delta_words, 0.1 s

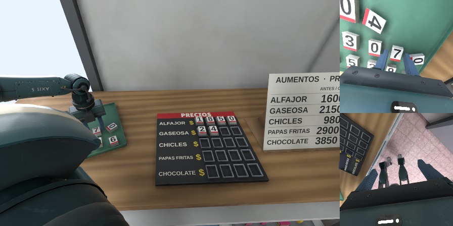R 335 235 113, 0 100 0, 76 0 -64, 110. L -301 480 468, 0 100 1, 89 -1 46, 42. Base. Head 40 40. Camera 508, 0 64 77, 100 0 0

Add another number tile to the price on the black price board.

R right 0 L down 4 tipaway 0 B500500500
